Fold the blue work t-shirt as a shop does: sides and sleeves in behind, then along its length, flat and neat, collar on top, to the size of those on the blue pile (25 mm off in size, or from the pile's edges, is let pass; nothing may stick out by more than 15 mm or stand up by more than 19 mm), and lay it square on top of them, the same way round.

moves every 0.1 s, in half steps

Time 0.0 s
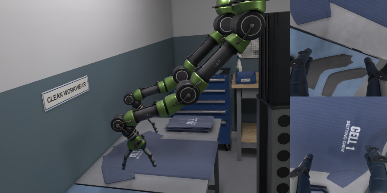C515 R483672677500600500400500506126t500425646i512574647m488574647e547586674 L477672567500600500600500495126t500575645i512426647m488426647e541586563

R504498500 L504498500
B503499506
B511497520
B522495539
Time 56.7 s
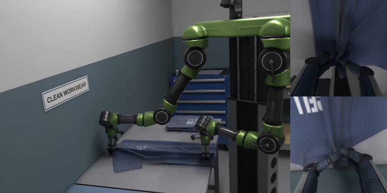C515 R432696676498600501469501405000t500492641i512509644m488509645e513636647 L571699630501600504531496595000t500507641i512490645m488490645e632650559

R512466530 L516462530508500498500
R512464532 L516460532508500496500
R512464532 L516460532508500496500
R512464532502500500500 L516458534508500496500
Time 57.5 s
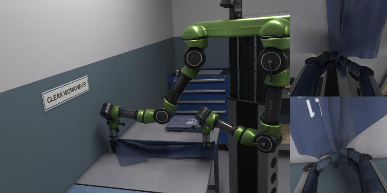C515 R435685686499600503469502405000t500492641i512509644m488509645e514636650 L574686641504599512531487594000t500507641i512490645m488491644e630650561

R510468526 L514466528506500498500
R510470524 L514468526506500498500
R508474522 L512472522506500498500
R508478518 L510476518506500498500
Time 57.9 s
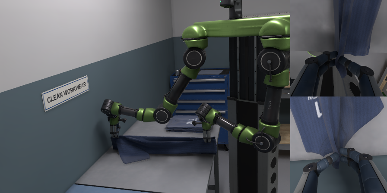C515 R436680691499600503469503405000t500492641i512509644m488509645e514636652 L576680646505599516530483594000t500507641i512490645m488491644e629650562

L508484512
R504492506
hold
hold
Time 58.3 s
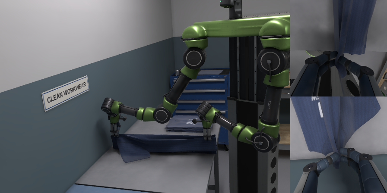C515 R436678692499600503469503405000t500492641i512509644m488509645e514636652 L577678647506598518530481593000t500507641i512490645m488491644e628650563

hold
hold
hold
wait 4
R506490506 L504494504
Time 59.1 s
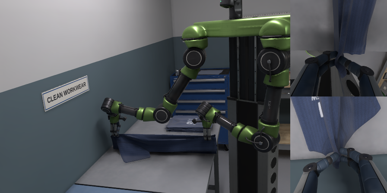C515 R436678692499600503469503405000t500492641i512509644m488509645e514636652 L577678647506598518530481593000t500507641i512490645m488491644e628650563

R508484512 L506488510502500500500
R510478518502500500500 L508480518504500500500
R510476522 L510476522506500498500
R510472524 L512472526
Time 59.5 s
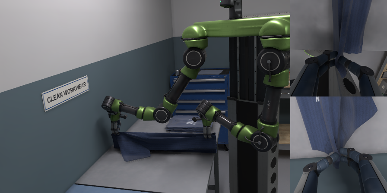C515 R437676695499600504469503405000t500492641i512509644m488509645e514636653 L578676650506598519530480593000t500507641i512491645m488491644e628650564

R510470528 L512472526506502498500
R512466530 L514470528506500498500
R512464532 L514468530508500498500
R514464532502500500500 L514466532508500498500
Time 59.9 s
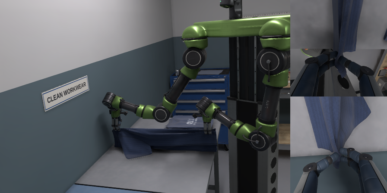C515 R439671700499600504469504405000t500492641i512509644m488509645e514636655 L579671655508597523530476592000t500507641i512491645m488491644e626650566

R514462534 L516464534508500498500
R514460536 L516462536508500498500
R514460536 L516462536508500498500
R514460538502500498500 L516462536508500498500
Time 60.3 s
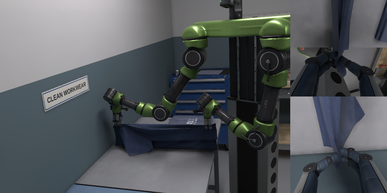C515 R441665706500600505469504405000t500493641i512509644m488509645e514635657 L581665660509596527529472591000t500507641i512491645m488491644e624649569

R516458538 L516462536508502498500
R516458538 L514460536508500498500
R516460536 L514460536508500498500
R514460536502500500500 L516462536508500498500
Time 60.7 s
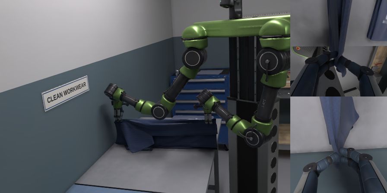C515 R443659712500600505469505405000t500493641i512509644m488509645e513633660 L583659666510595531529468590000t500507641i512491645m488491644e622648572

R514460536 L516462534508500498500
R514460534 L516464534506500498500
R514462534 L514466532506500498500
R512464532 L514466532506500498500
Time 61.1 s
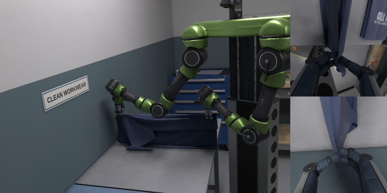C515 R444653717500600506469506405000t500493641i512509644m488509645e511632663 L585653672511593534529464589000t500507641i512491645m488491644e621647576

R512466530502500500500 L514470528506500498500
R512468528 L512470526508500498500
R512472524 L512472524
R510474522 L512476522506500498500
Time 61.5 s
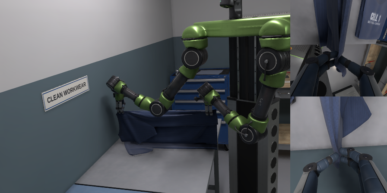C515 R446649721500600507469507405000t500493641i512509644m488509645e511630666 L587649676512592537528461588000t500507641i512491645m488491644e619647578

R508478520 L510480518
R506484514 L508486512
hold
L504496502
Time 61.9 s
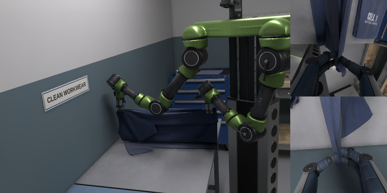C515 R447646724500600507469507405000t500493641i512509644m488509645e510629667 L588647679512592538528460587000t500507641i512491645m488491644e619646580

hold
hold
hold
hold
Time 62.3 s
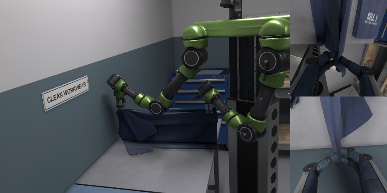C515 R447646724500600507469507405000t500493641i512509644m488509645e510629667 L588647679512592538528460587000t500507641i512491645m488491644e619646580

hold
hold
hold
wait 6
R500500494 L502502496
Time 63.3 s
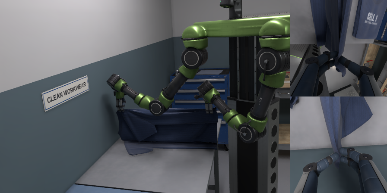C515 R447646724500600507469507405000t500493641i512509644m488509645e510629667 L588647679512592538528460587000t500507641i512491645m488491644e619646580

R498504492502500500500 L500506492
R498510486 L498510488
R498512486504500500500 L498514484
R498514484 L498516482
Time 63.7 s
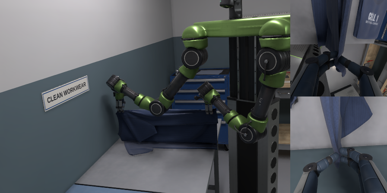C515 R446648722501600508469508405000t500493641i512509644m488509645e510630666 L587648677512592538528460587000t500507641i512491645m488491644e619646579

R496516482 L498518482
R496518480504500500500 L498518480
R496520478 L496520480
R496520478504500500500 L496522478
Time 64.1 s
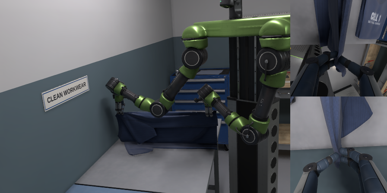C515 R445651720501600510469510405000t500493641i512509644m488509645e511631664 L586651674512592538528460587000t500507641i512491645m488491644e620647576

R496522478504500500500 L494524476
R494522476504500500500 L494524474
R494524474504500500500 L494524474
R494526472504502500500 L494526474
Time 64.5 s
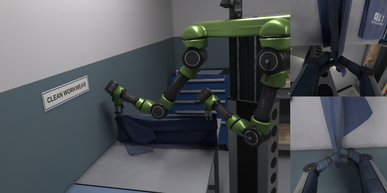C515 R444655716501599512469512406000t500493641i512509644m488509645e512633661 L585655670513591538528460587000t500507641i512491645m488491644e622648573

R494528472504500500500 L494528472
R492528472506500500500 L494528472502500500500
R492528470506500500500 L494528472
R492528470508500500500 L494530470
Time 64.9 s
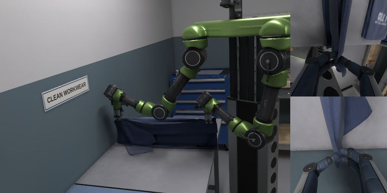C515 R442659712501599514469514406000t500493641i512509644m488509645e513634658 L584659667513591539528459587000t500507641i512491645m488491644e624649569

R492530468508500500500 L492532468502502500500
R492530468508500500500 L494532468
R492530468508502498500 L492532468502500500500
R492532466508502498500 L494532468502500500500
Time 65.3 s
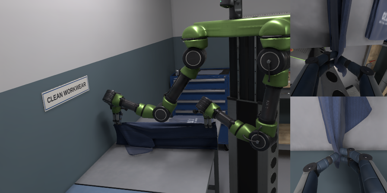C515 R441664707502598518469518407000t500493641i512509644m488509645e514635655 L582664662513591540528458586000t500507641i512491645m488491644e626650565

R492532466508500498500 L492534466
R492532466510500500500 L492534466502500500500
R492532466510500500500 L492534466
R492532466510500500500 L492534466502500500500
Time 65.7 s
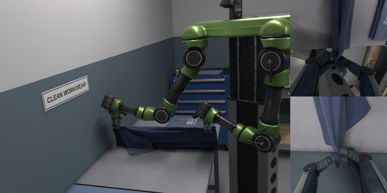C515 R439670701503597524469523408000t500492641i512509644m488509644e514636651 L580670656513590541528457586000t500507641i512491645m488491644e629650562

R492532466508500500500 L492534466502500500500
R490532466508500498500 L492534466504500500500
R492534466508500498500 L492534466
R490534464510500498500 L492534466502500498500
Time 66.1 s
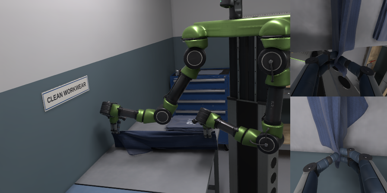C515 R438675697503596528469527409000t500492641i512509644m488509644e514637648 L579675651513590542528456585000t500507641i512491645m488491644e632650559

R492532464510500500500 L492534466502500498500
R490532466510502500500 L492534466
R492532466508502500500 L492534468502500500500
R490532466508500500500 L492534468502500500500
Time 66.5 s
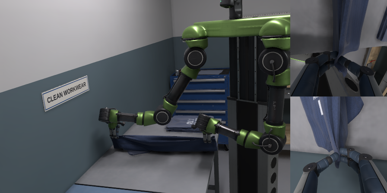C515 R436681691504594533468533411000t500492641i512509644m488509644e513636646 L577681645514589543527454585000t500507641i512491645m488491644e634651557

R492530466508500498500 L492534468
R492530468508500498500 L492532468502500500500
R492530468508500500500 L492532468502500500500
R492530468508500500500 L492530468
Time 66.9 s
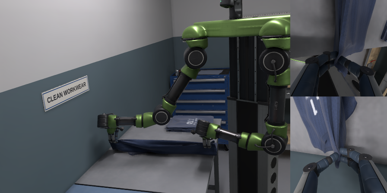C515 R434686686505593537469537413000t500492641i512509644m488509644e512635643 L575686641515588544527453584000t500507641i512491645m488491644e636651556

R492530468508500500500 L494530470502500500500i500520490
R492528470508500498500 L494530470
R494528470508500498500 L494530472502500500500
R494526472508500500500 L494528472502500500500
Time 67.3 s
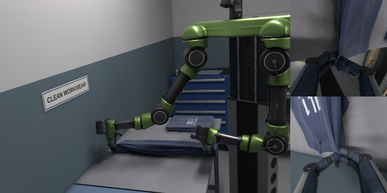C515 R432691681506591542469542415000t500492641i512509644m488509644e509633641 L573691636515588546527452584000t500507641i512491645m488491644e637651555

R494524472508502500500 L494526472504500500500t500478487
R492520472508502500500 L494522472
R492518472508502500500 L494520472504500498500
R494518472508500500500 L494518472
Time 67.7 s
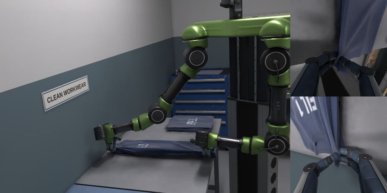C515 R431696676507589546468546417000t500492641i512509644m488509644e505631638 L572695631515587547527450583000t500507641i512491645m488491644e638651555

R494516472 L494518472504500498500
R494514474506500500500 L494516474
R494508476 L494512476504500500500
R496506476504500500500 L494510478
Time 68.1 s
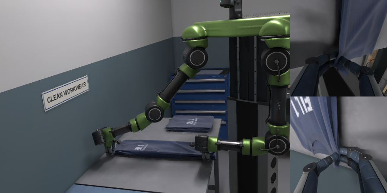C515 R430698672507587549468548418000t500492641i512509644m488509644e501627636 L571698627516586549526448582000t500507641i512491645m488491644e638651555

R496504478 L496508478502502500500
R496504480502500500500 L496506480502502500500
R496502482 L496504482
R498500488 L498502486
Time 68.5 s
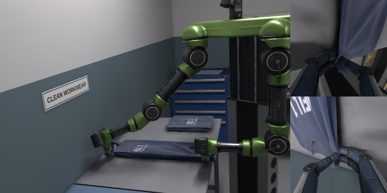C515 R429699669507586550468549419000t500492641i512509644m488509644e498624634 L570699624516585550527447581000t500507641i512491645m488491644e637651555

hold
hold
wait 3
R504498498t500520489i500483492m500483492 L502500500t500481489i500518491m500517491
Rt500506497i500495497m500495497 L500500500t500494497i500506497m500505497
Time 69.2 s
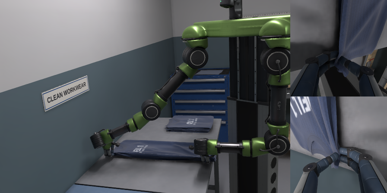C515 R428700668507586550468550419000t500492641i512509644m488509644e497623633 L569700623516585550527447581000t500507641i512491645m488491644e637651555

R506498498t500488503i500511501m500511501 Lt500513503i500489501m500489501
Rt500480504i500517502m500517502 Lt500521504i500483502m500483502
Rt500478504i500519502m500519502 Lt500523505i500481502m500481503
Rt500488502i500511502m500511502 Lt500513502i500488501m500488501
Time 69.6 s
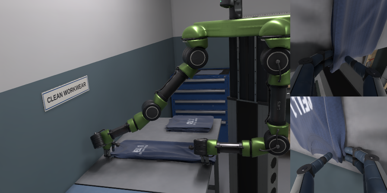C515 R429700668507586550468550419034t500473645i512525646m488525646e498624633 L569700623516585550527447581034t500527645i512475647m488475647e637651556

Ri500504501 Li500496500m500496500
Lt500499500
Rm500499500 Lt500499500m500501500
R502496500t500497500i500503500m500503500 L502498500t500503500i500497500m500497500
R502494494 L500496496
R500490488t500497500 L498492490498498500500
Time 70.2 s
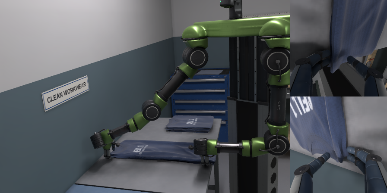C515 R429699667507586550468550419042t500470645i512529647m488529647e497624633 L569699623516585550527447581043t500531645i512471646m488471646e637651556

R498488480i500502500 L496490482496498502500i500498500
R494486476498500502500 L496488476494500502500
R494482474496500502500 L494484474490500502500
R494476474494500502500 L494478474488500504500
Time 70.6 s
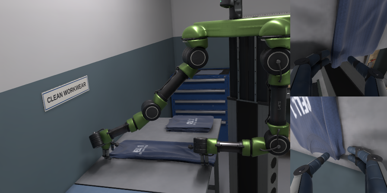C515 R427698664506587549468548419044t500469645i512530647m488530647e497623632 L568697619515587547527450583044t500531645i512470646m488470646e638651555

R496470478488498504500 L494470478484500506500
R498462482482498506500 L496464482482500506500
R502456490478498508500 L498458490478500508500
R504452496476498508500 L500456496476500508500
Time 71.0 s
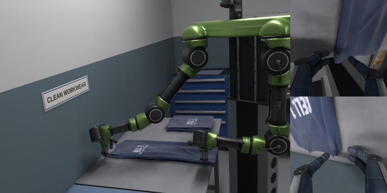C515 R426692661503591541467540414044t500469645i512530647m488530647e502628632 L567692616512592538528460587044t500531645i512470646m488470646e638651555

R506452502476498508500 L502454502476500508500
R508454504476496508500 L502454508476500508500
R508454508478496508500 L502456510478500508500
R508456508480498508500 L502458510478500508500
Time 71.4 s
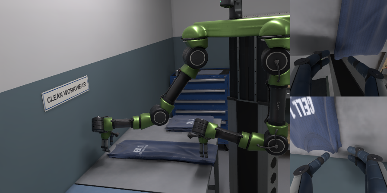C515 R427685661499596529468527409044t500469645i512530647m488530647e508633635 L566685617508596526530473592044t500531645i512470646m488470646e636651556

R510460508482498506500 L504460510480500506500
R510462508482498506500 L504464510482500506500
R508468506484498504500 L502468508486500506500
R506474506488498504500 L502476506488500504500
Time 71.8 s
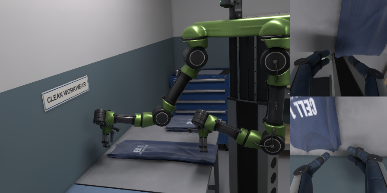C515 R428680662495598519468517407044t500469645i512530647m488530647e511635638 L566680618505599516531483594044t500531645i512470646m488470646e634651557

R504482504492500502500 L502484504
R504490502496500502500
hold
hold
L504498500
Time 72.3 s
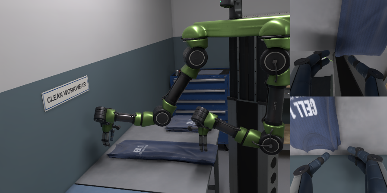C515 R428678662495598517468514406044t500469645i512530647m488530647e511635638 L566678618504599514531486594044t500531645i512470646m488470646e633651557

hold
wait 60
R502502502498500500500t500508500i500491500m500491500 L502504502498500502500t500492500i500508500m500508500
R502508506t500512500i500487500m500487500 L504510502496500502500t500488500i500512500m500512500
R502516510496500500500t500512500i500487500m500487500 L506518504494500502500t500488500i500512500
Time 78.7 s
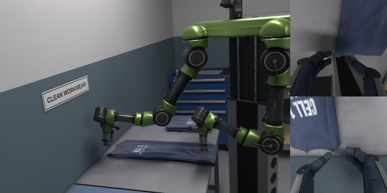C515 R428679663495599516468513406028t500477646i512522647m488522647e511635639 L566679619504599512531487594029t500523645i512477647m488478646e633651557

R502520512494500502500t500503499i500497499m500497499 L508522506494500502500t500495500i500504500m500504500
R502524516492500502500t500513495i500489496m500489496 L508526508494500502500t500491497i500507498m500506498
R502528516492500502500t500502499i500497499m500497499 L508530508494500502500t500497500i500503500m500503500
R502530518492500500500t500513496i500489497m500489497 L508532510492500502500t500497500i500504500m500504500
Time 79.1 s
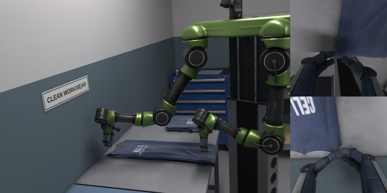C515 R428683665494599512468509406011t500485643i512514645m488514645e512636640 L567683620503600509531490595015t500516644i512484646m488483646e633651557

R502532518492498500500t500519491i500484494m500484494 L508534512492500504500t500501501i500500501m500500501
R502534520492498500500t500497502i500502501m500502501 L508536512492500504500t500489496i500509497m500508497
R502534522492498502500t500502500i500497500m500497500 L510538512492500504500t500499500i500501500m500501500
R502536522490500502500t500488506i500509504m500509504 L510538510492500504500t500494498i500506499m500505499
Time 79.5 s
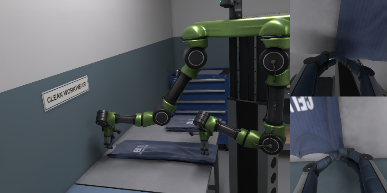C515 R428688668494600508469506405001t500491642i512509644m488509644e512635642 L568689621502600505531495595006t500511643i512488645m488488645e634651557

R502536522490500502500 L510540510492500504500t500505503i500497502m500498502
R502536518492500502500 L508538508492500502500t500504502i500498501
R502536512494500502500 L506538506494500502500
R500534504 L504536502
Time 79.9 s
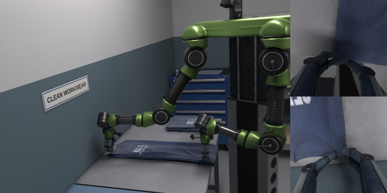C515 R427695671493600503469501405012t500484645i512514646m488514646e512635644 L569696623500600500531500595012t500515646i512486646m488486647e634651557

R500534498498500500500 L504534500
R500530494 L502532498
R500528494 L502530496
R500524494 L502524498
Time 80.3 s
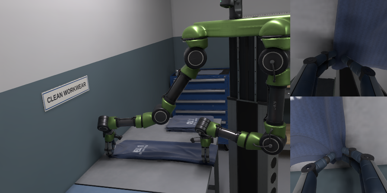C515 R427701670494600502469500405013t500484645i512514646m488514646e511635644 L569701623500600500531500595012t500516646i512486647m488486647e634651557

R500520496 L502520498
R502512496 L502512498
hold
hold
Ri500501501 L502502500
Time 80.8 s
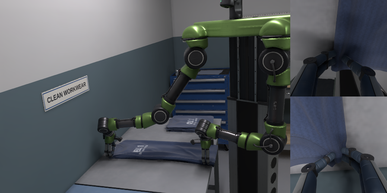C515 R427703670494600502469500405012t500484645i512513646m488514646e510634644 L569703622500600500531500595013t500516646i512486646m488486647e634651557

hold
Ri500502501 Lm500499500
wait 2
R504490498t500491500i500513501m500510500 L502492498t500509500i500490500m500490500
R504480498t500490500i500516501 L500482498t500513499i500487500m500486500
R506468496i500517501m500509500 L500468496t500514499
R506460494i500509500 L498460496t500506500i500495500m500495500
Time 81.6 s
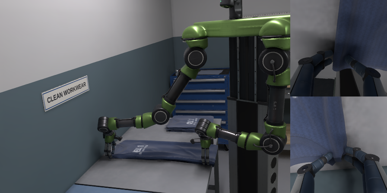C515 R427701669494600502469500405032t500475645i512527647m488523646e511635644 L569701622500600500531500595034t500526645i512475647m488475646e634651557

R506452492i500499500 L498454496t500500501i500499500m500501500
R506450492 L498452496t500497501i500501500
R506448492i500495500 L498448496
R506448492 L498448496i500501500
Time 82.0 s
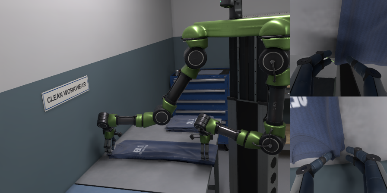C515 R428693668493600502469500405034t500474645i512526647m488524646e512636643 L568693621500600500531500595034t500526646i512475647m488475646e634651557

R506448492 L498450496
R506452492 L498454496
R506456494 L498458496
R506464494 L500466496
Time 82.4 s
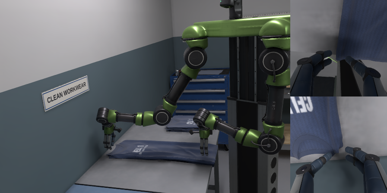C515 R428686667493600502469500405033t500474645i512525647m488524646e513636643 L567686621500600500531500595033t500526646i512475646m488476646e632650558

R506474496 L500476496
hold
hold
hold
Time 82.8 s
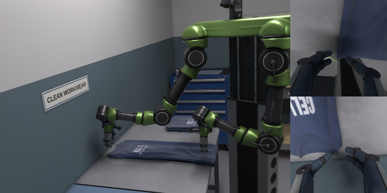C515 R429683667494600502469500405033t500474645i512525647m488524646e513636643 L567683620500600500531500595033t500526646i512475646m488476646e632650558

hold
R502494500 L502496500
R502486500e498486500 L502486500e498488500
R502470500e498472500 L502472500e498472500
R502454500e498456500 L502456500e498456500
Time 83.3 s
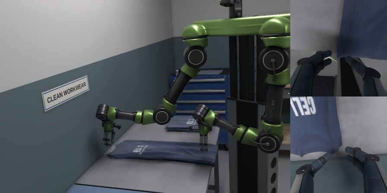C515 R429681667494600502469500405033t500474645i512525647m488524646e513635643 L567681620500600500531500595033t500526646i512475646m488476646e631649559

R502438500e498446500 L504440500e498448502
R502432500e498444500 L504434500e496444502
R502434500e498442500 L504434500e496444502
R504438500e498444500 L502440500e498444502
